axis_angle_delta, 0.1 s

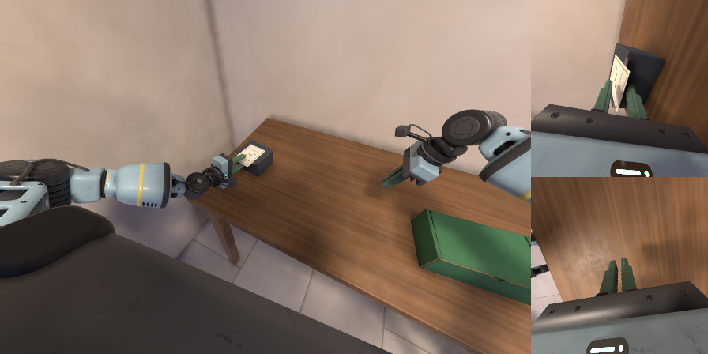R 613 -196 147, 4 29 -96, 99 -16 0, 8. L 616 285 78, 94 -28 -21, -20 5 -98, 26. Base. Head 20 48. Camera 173 27 543, 63 23 -74, 34 -94 0

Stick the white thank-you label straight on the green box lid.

right position: 0.0 0.0 0.0; gripper: 0.9
left position: 0.0 0.0 0.0; gripper: 0.0
